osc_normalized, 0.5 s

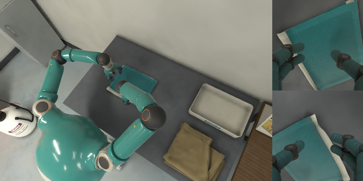R 421 -111 125, 11 -5 -99, -90 42 -12, 45, tips 0 -32 145, 12 31 146, -12 31 146. L 509 83 124, 10 -4 -99, 90 -42 11, 46, tips 0 32 145, 12 -31 146, -12 -31 146. Base. Camera 164 -422 1170, 28 28 -92, 53 -84 -10

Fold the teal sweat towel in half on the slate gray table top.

[0.027, 0.014, 0.041, 0.008, 0.054, -0.145, 0.28, 0.000, 0.000, 0.000, 0.000, 0.000, 0.000, 0.000, 0.000, 0.000, 0.116, -0.015, 0.040, 0.013, 0.050, -0.142, 0.27, 0.000, 0.000, 0.000, 0.000, 0.000, 0.000, 0.000, 0.000, 0.000, 0.000, 0.000, 0.000]
